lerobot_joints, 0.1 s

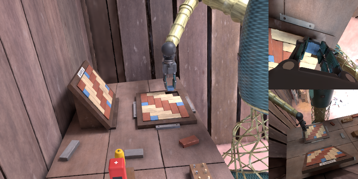R joints 121 55 32 131 -97 -55 -34, 526 -283 77, 0 0 -100, -97 -22 0, 39. Torso joints 661. Base. Camera 408 970 642, 25 -87 -42, -97 -23 -10
{"j1.pos": 121.4, "j2.pos": 55.1, "j3.pos": 32.2, "j4.pos": 131.1, "j5.pos": -96.8, "j6.pos": -55.2, "j7.pos": -33.9, "grip.pos": 34, "t1.pos": 661.1, "forward.pos": 0.0, "left.pos": 0.0, "turn_left.pos": 0.0}

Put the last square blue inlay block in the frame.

{"j1.pos": 121.1, "j2.pos": 55.1, "j3.pos": 31.9, "j4.pos": 131.4, "j5.pos": -97.3, "j6.pos": -55.0, "j7.pos": -34.5, "grip.pos": 0, "t1.pos": 661.1, "forward.pos": 0.0, "left.pos": 0.0, "turn_left.pos": 0.0}
